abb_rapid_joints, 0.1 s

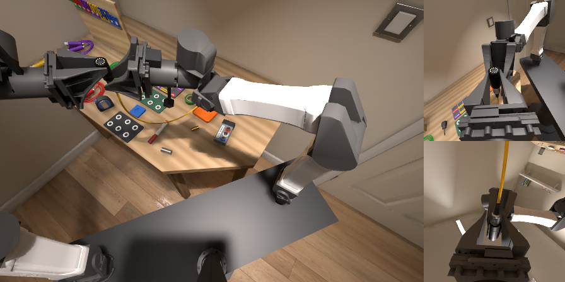R joints 38 1 108 -34 53 0, 388 81 409, 25 95 20, -95 28 -16, 33. L joints 8 10 68 75 16 107, 376 79 459, -1 -97 -25, -98 6 -17, 22. Camera 16 -23 689, 46 -17 -87, -35 -94 0
T_ROB_R: MoveAbsJ [37.6,1.4,108.3,-34.5,53.1,-0.3], vmax, fine, tool0;
T_ROB_R: g_MoveTo 32.9;
T_ROB_L: MoveAbsJ [8.0,10.4,68.2,75.3,16.3,106.9], vmax, fine, tool0;
T_ROB_L: g_MoveTo 21.9;

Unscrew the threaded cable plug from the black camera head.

T_ROB_R: MoveAbsJ [32.1,9.4,98.7,-34.8,30.8,3.0], vmax, fine, tool0;
T_ROB_L: g_MoveTo 11.9;
